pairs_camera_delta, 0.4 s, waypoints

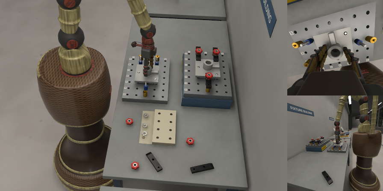R 22 -152 1931, 0 67 74, -28 71 -64, 62. Base. Camera 1427, 0 -67 -74

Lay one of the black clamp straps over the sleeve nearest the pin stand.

position x=+0 y=-4 z=-6 rotation rx=+0.1 ry=+0.0 rz=-0.1 | base forward=+0 left=+0 turn_left=+0.0
